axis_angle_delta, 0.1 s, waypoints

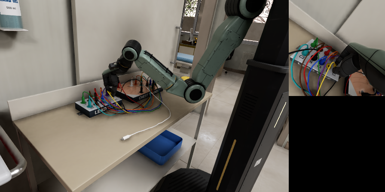R 387 436 75, 0 -3 -100, 97 25 -1, 0, tips 18 42 149, 21 69 151, 8 53 77, -14 51 69. Base. Camera -378 748 424, 76 -51 -40, -52 -85 9

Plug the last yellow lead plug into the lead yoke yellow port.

position: 0.3 -0.3 0.0; rotation: 0.81 0.16 -0.57 11.4; gripper: 0.0; thumb: 0.2 0.8 -0.2; index: 0.1 -0.8 -0.3; middle: 0.0 0.0 0.0; ring: 0.0 0.0 -0.1
base: 0.1 0.0 0.0
